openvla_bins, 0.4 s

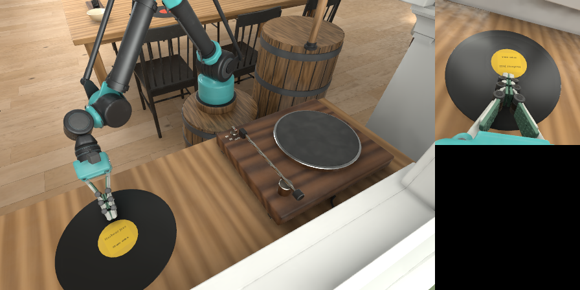R -288 183 672, 37 93 -6, -88 33 -32, 0. Camera 630, 0 -70 -72

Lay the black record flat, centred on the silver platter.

105 98 158 128 128 128 0
